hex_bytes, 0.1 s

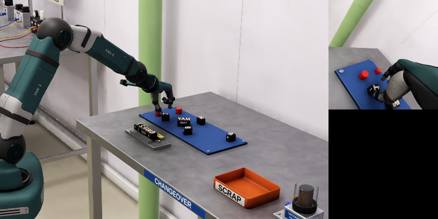R 15 681 1874, 18 97 17, 66 -25 71, 21, tips 15 22 124, 15 72 126, 6 43 74. Camera 736, 1 34 94, 100 -2 0

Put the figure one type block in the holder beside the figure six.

7FB8017FA7D192398AC83800800800800800800800800800
